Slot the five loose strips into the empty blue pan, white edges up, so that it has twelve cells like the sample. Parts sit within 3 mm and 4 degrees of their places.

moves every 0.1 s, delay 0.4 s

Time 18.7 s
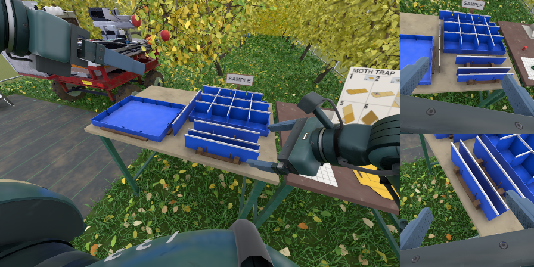C540 R537561313457564564560467573110e611577251 L458516325547550573584500446110e370528267

hold
B500501499
B500503495
B500505491
B499508486
B499511481
B499514476
B499517473
B499520468
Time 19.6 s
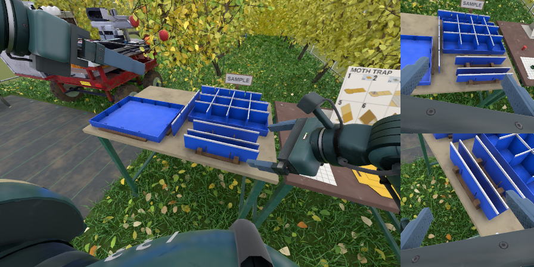C540 R537561313456564564560467573110e610577250 L458516325547550573584500446110e370528268

B499522464
B499523460
B499525457
B499528454
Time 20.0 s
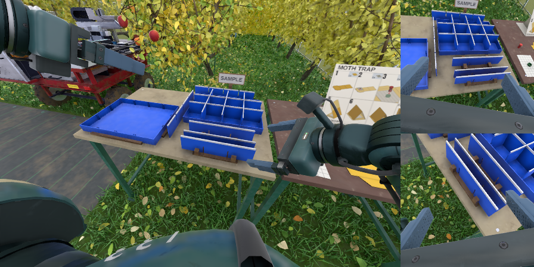C540 R537561313456564564560467573110e610577249 L458516325547550573584500446110e370528269

B499531450
B499532446
B499533443
B499535442
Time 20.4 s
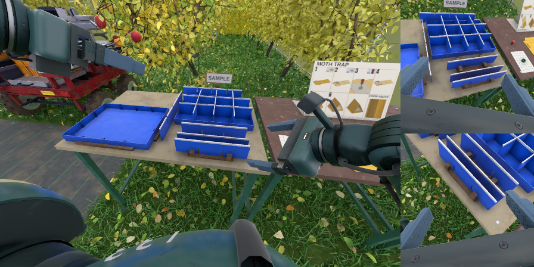C540 R537561313456563564560467573110e610577249 L458516325547550573584500446110e370528270

B499537439
B499537438
B499538435
B499539434
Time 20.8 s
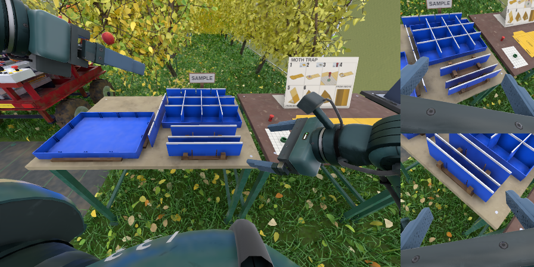C540 R537561313456563564560467573110e609577249 L458516325547550573584500446110e369528271

B499540434
B499540433
B499540433
B499540433
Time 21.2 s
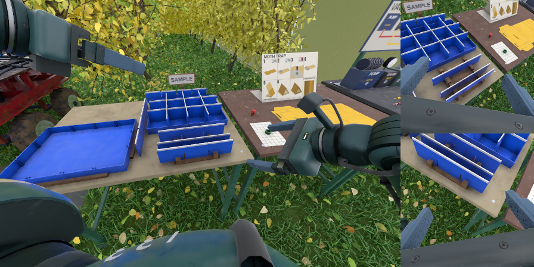C540 R537561313456564564560467573110e609577248 L458516325547550573584500446110e369528271

B499540433
B499540434
B499539434
B500538436
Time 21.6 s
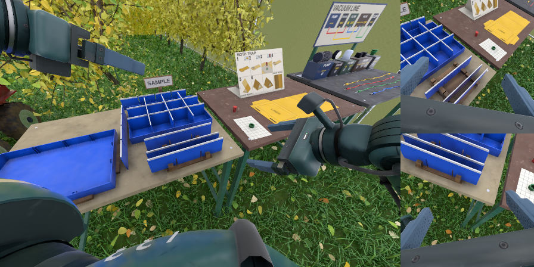C540 R537561313456563564560467573110e609577248 L458516325547550573584500446110e369528271

B500537438
B499537439
B498534443
B499532446
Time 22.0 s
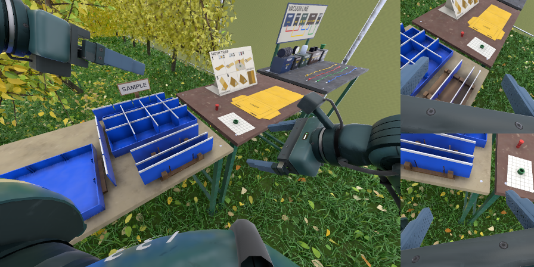C540 R538561313457564564560467573110e610577249 L458516325547550573584500446110e370528271

B499531448
B499530450
B499528454
B499525458
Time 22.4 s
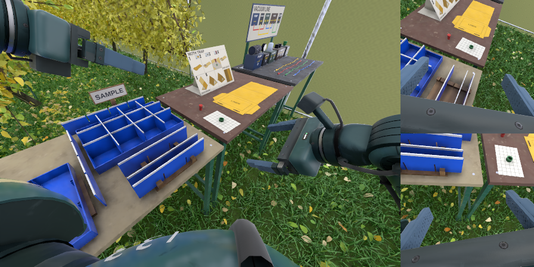C540 R538561313457564564560467573110e610577249 L458516325547550573584500446110e370528270

B499523461
B499520465
B499518470
B499515475
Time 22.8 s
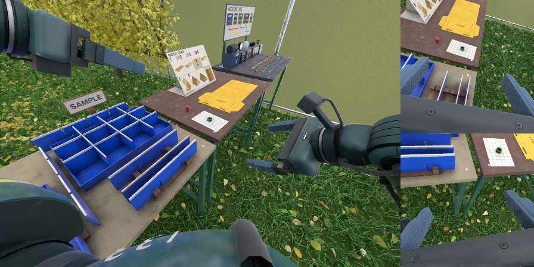C540 R537561313457564564560467573110e610577249 L458516325547550573584500446110e370528270

B499513479
B499510483
B499507487
B500504492
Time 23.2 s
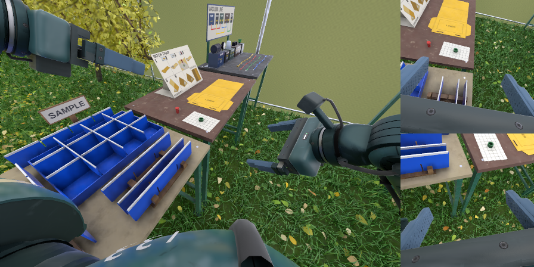C540 R537561313457564564560467573110e610577250 L458516325547550573584500446110e370528269

hold
hold
hold
hold
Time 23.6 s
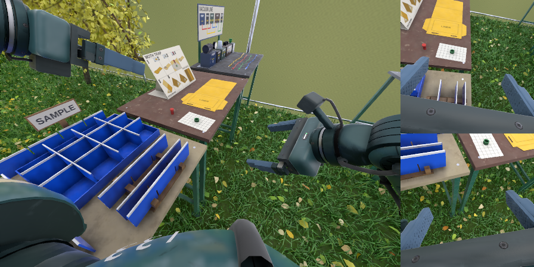C540 R537561313457564564560467573110e611577251 L458516325547550573584500446110e370528268

hold
Le499497496
Le499494493
Le498492489
Le497490485
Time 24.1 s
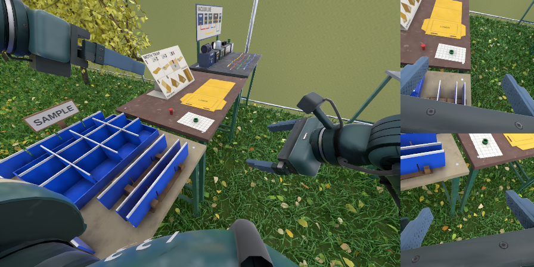C540 R537561313457564564560467573110e611577251 L458516325547550573584500446110e370528267

Le499486483
Le499482478
Le501478473
Le502478472
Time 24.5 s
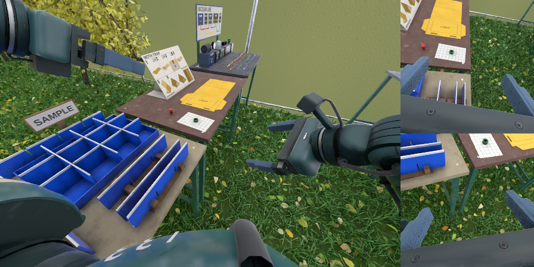C540 R537561313457564564560467573110e611577251 L458516325547550573584500446110e370524263

L499500500
hold
hold
hold
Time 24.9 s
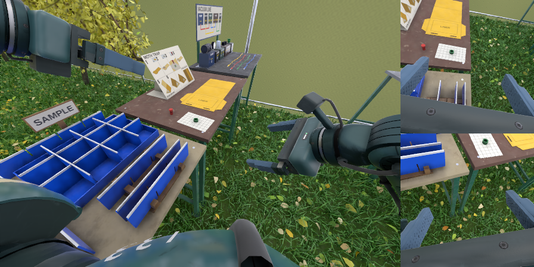C540 R537561313457564564560467573110e611577251 L458516325547550573584500446110e370515252

R502500499 L498501500500500500460e501499497
R510500495 L488505501499499501460e497510495
R521499490 L477510501498499502460e495518488
R531499485 L466516501496499502460e496516471
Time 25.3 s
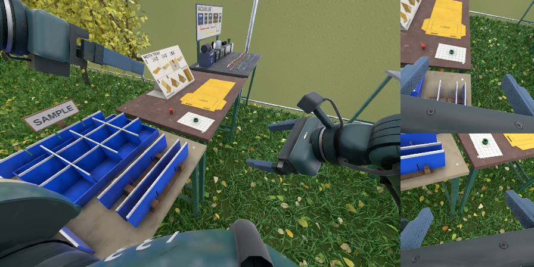C540 R537561313457564564560467573110e611577251 L458516325547550573584500446110e370515251

R537498481 L458520502495499502460
R542498479 L452522502495499503460
R546498479e519486439 L448524502495498504460
R547498478500500499500e511489440 L447524503494498504466
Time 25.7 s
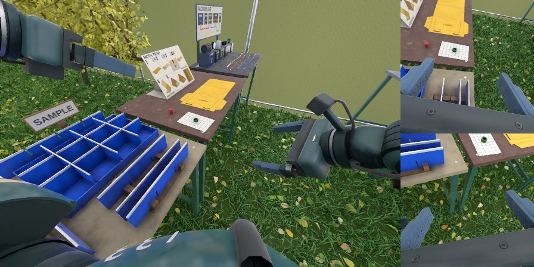C540 R544561310456563564560467573110e617576241 L451519325546552572585500447087e369520244

R546498478e501498449 L449524503494498504500
R547498479e491511461 L448525503494498504500
R549498478499500500500 L447525502494498504500
R549498478 L447524502494498504500
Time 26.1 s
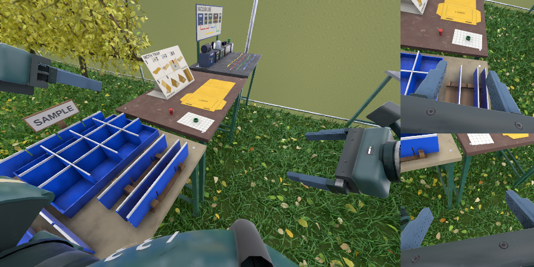C540 R563560301456563564560467573110e624571216 L430529326542559569585500448051e370525228

R549499478499500499500 L448524502494499504500
R549499478 L447524503494499504500
R548498478 L447524503495498504500
R547498478e498500490 L448524502494498504500e497503507
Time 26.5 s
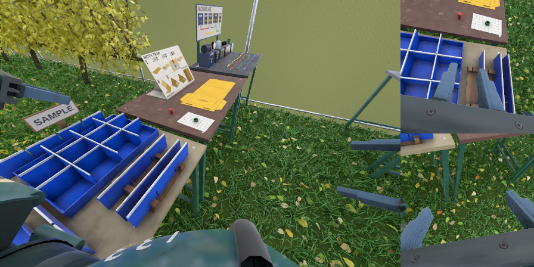C540 R583559291456563564560467573110e620577202 L408539327538566564587499450031e371527222

R545499479e501491485 L448524502494498504500
R537500483e503488484 L447524503494498504500
R527500488e503488486 L447524502494498504500
R515500494e502491491 L447524502494498504500
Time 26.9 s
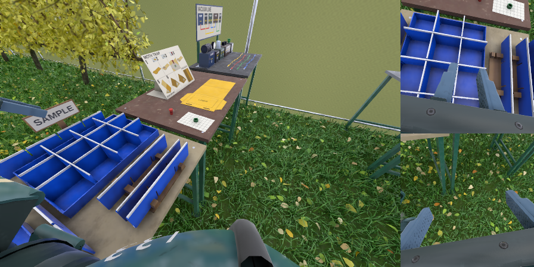C540 R604558281456563564559467573110e617580198 L385550328533573560587500451031e371528223

R506500498 L448523502495499503500
L449523503494499503500
L448524503494498504500
L451525504495498504500
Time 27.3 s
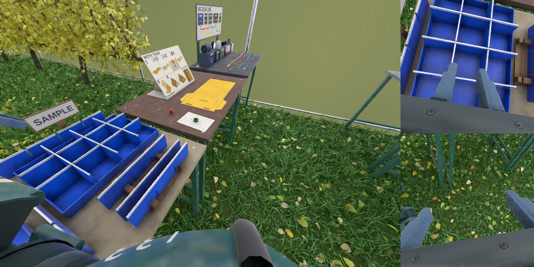C540 R618557274456563564559467573110e618575192 L362560329529580553588500453031e369528230

L454527505495498503500
L462527507495499503500
L472526508496499503500
L483524509
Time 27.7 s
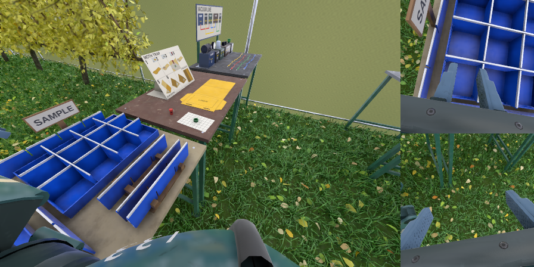C540 R619557274457563564560467573110e618575192 L340570330524585547589500455031e367530243

L493521510499499501500
L498515507
hold
hold
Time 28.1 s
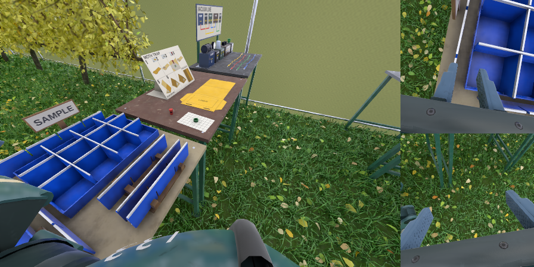C540 R619558274457564564560467573110e618575192 L326582333521588542590499456031e368533258

hold
L502509507
L505519513500501500500
L506525517
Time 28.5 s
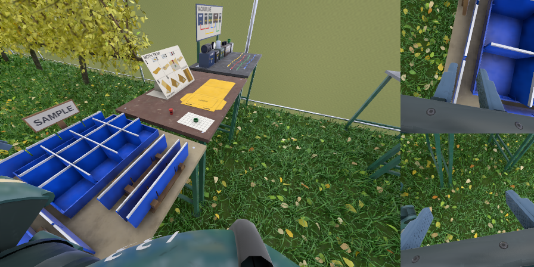C540 R619558274457564564560467573110e618575192 L325587335521589542590500456031e368534261

L506525517500501500500
L507525515
L506525513500501501500
L505523511
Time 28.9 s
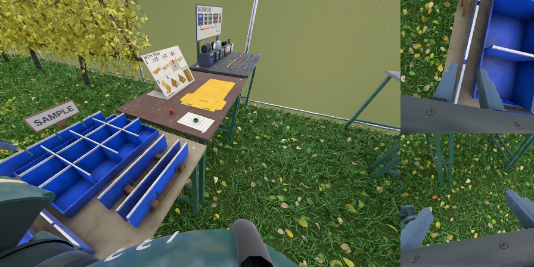C540 R619558274457564564560467573110e618575192 L326592338521589541590500456031e369536266

L505520510500500500500
L503512505
hold
hold
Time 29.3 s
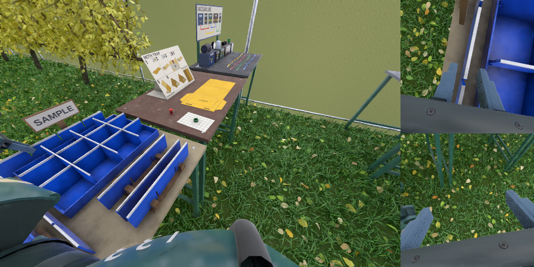C540 R619558274457564564560467573110e618575192 L329603345521589541589500454031e372540273

L500499500500500500470
L500500501
hold
hold
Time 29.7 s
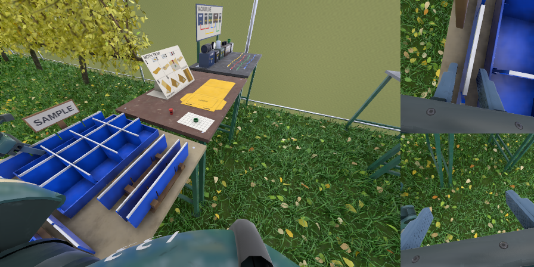C540 R619558274457564564560467573110e618575192 L330607347521589541589500455031e373541275

hold
hold
hold
hold
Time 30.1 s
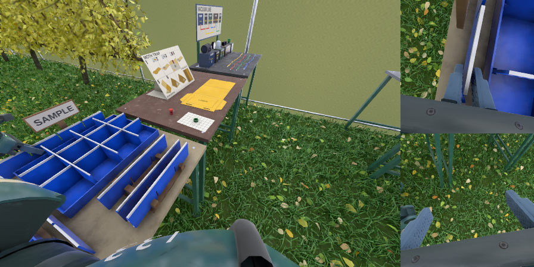C540 R619558274457564564560467573110e618575192 L330607347521589541589500455006e373541275

L501494499
L502487499
L502480500
L501475500
L501471500
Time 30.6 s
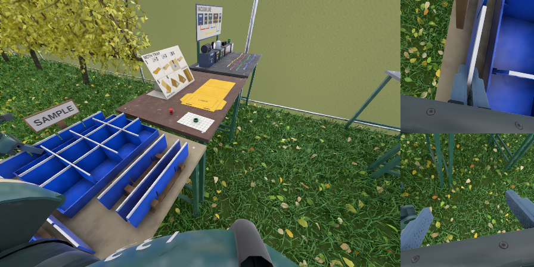C540 R619558274457564564560467573110e618575192 L330607347521589541589500455004e373541275

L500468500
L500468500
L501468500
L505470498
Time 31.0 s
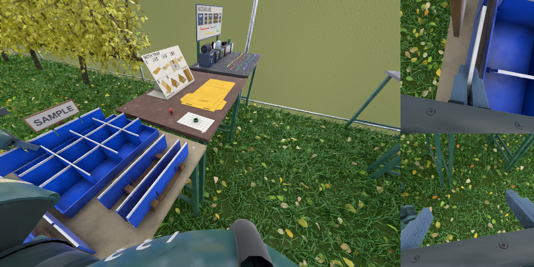C540 R619558274457564564560467573110e618575192 L330598346521589541589500455004e371538270

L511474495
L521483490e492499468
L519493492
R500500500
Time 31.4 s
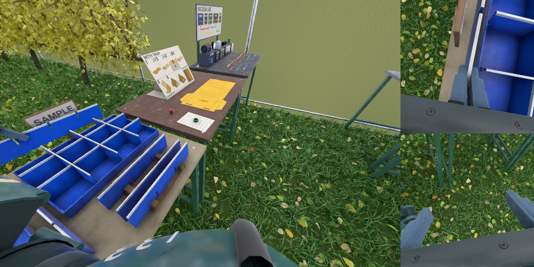C540 R619558274457564564560467573110e618575192 L331584346521589541589500455000e370536267

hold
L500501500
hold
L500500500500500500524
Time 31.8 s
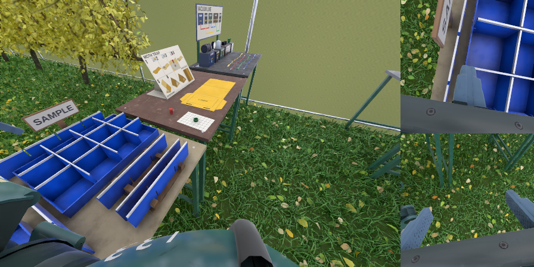C540 R619557274457564564560467573110e618575192 L337577343521589541589500455000e368535259

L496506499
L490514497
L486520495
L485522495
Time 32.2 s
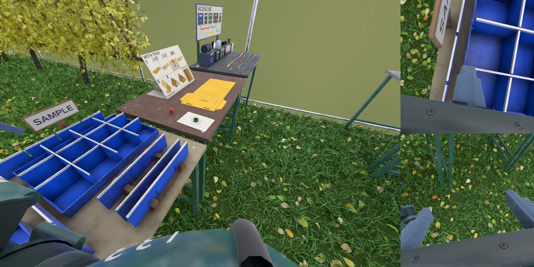C540 R619557274457564564560467573110e618575192 L337578343521589541589500455000e368535259

L486523495
L486523496
L491523499
L497524505
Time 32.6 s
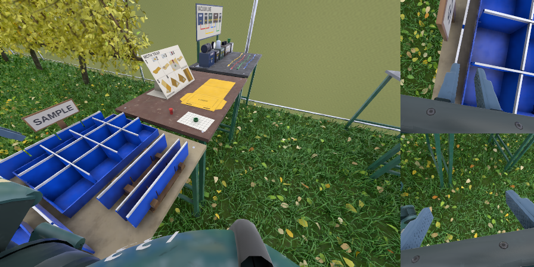C540 R619557274457564564560467573110e618575192 L332585341521589541589500455024e368535261

L502525509
L505524510
L505523510
L505521509
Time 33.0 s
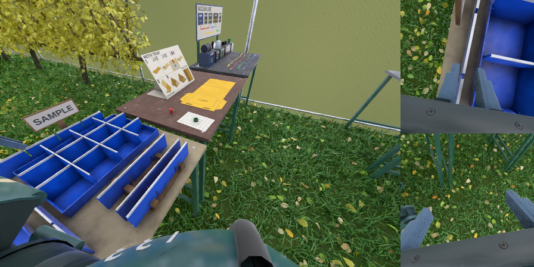C540 R619557274457564564560467573110e618575192 L328595341521589541589500455024e370537266

L503514507
L501505503
hold
L500499500500500499476
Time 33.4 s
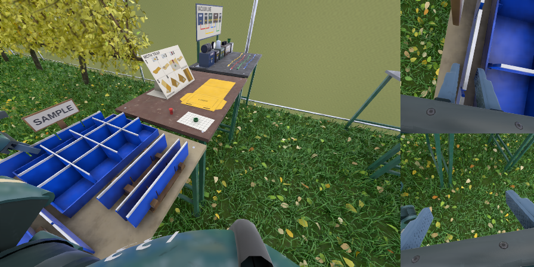C540 R619557274457564564560467573110e618575192 L330605346521589541589500455024e372539272

L500500500
L501501500500500500500
hold
hold
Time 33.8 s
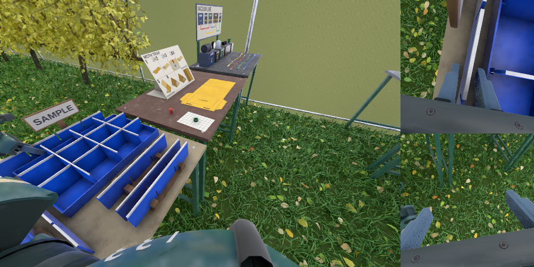C540 R619557274457564564560467573110e618575192 L331607347521588541589500455023e372540274

L500499500
hold
hold
L500494500
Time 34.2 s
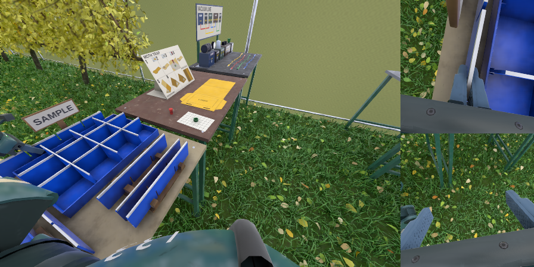C540 R619557274457564564560467573110e618575192 L331607346521589541589500455004e372540273

L500487501
L500480500
L500475500
L500471500
L500469500
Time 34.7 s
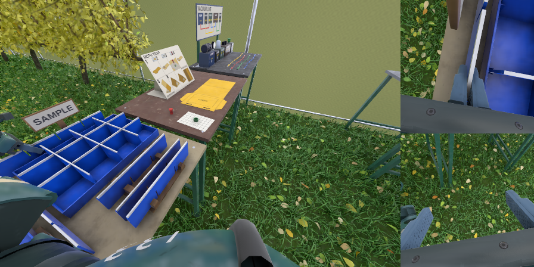C540 R619557274457564564560467573110e618575192 L331604346521589541589500455004e372539273

L500468500
L501468500
L506470499
L512474496
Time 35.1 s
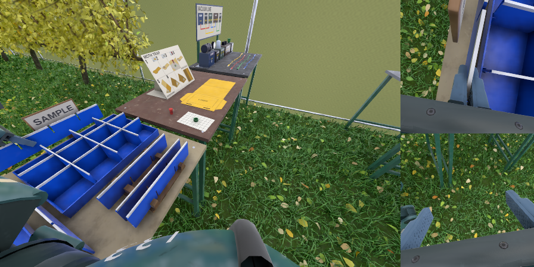C540 R619557274457564564560467573110e618575192 L331592346521589541589500455004e371537269

L523481489e492500466
Re500501501 L534489484501500499500e492502456
L540494481e494502455
L542497481
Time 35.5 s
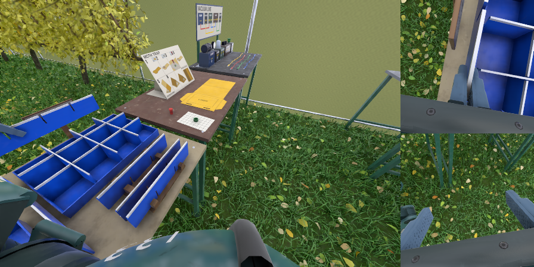C540 R619557274457564564560467573110e618575192 L333580346521589541589500455004e369536265

L535499484
L526499488
L514500494
L505500498
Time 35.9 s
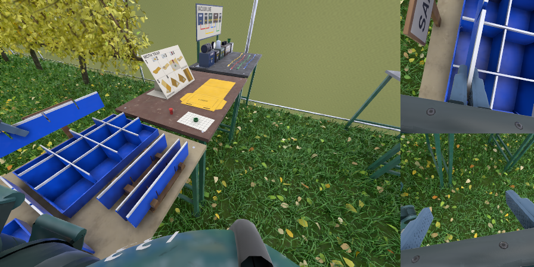C540 R619557274457564564560467573110e618575192 L349577338520589541589500455004e367536246

hold
hold
B499500502
B497501508
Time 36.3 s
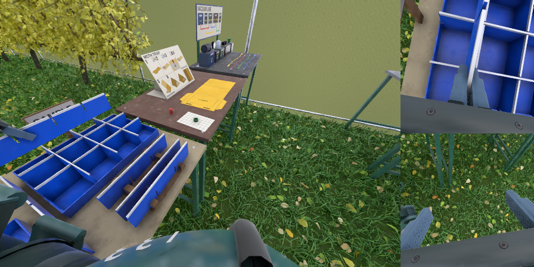C540 R619557274457564564560467573110e618575192 L356576335521589541589499455004e367536241

B494502517
B491504526
B487505535
B483505544
B481506552
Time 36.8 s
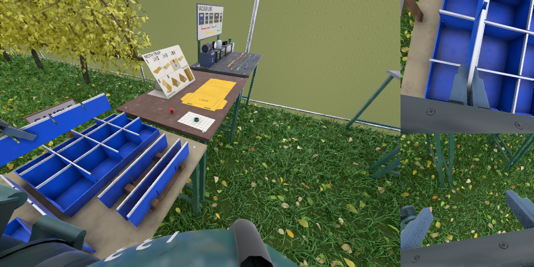C540 R619557274457564564560467573110e618575193 L356576335521589541589499455004e366536239

B478507559
B476508566
B474508571
B472508575
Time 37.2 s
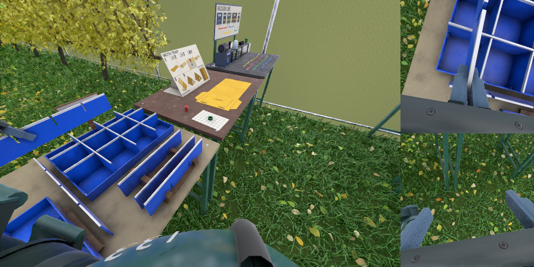C540 R619557274457564564560467573110e618575194 L356576335521589541589499455004e366536237

B471508578
B470509581
B469509582
B469509582
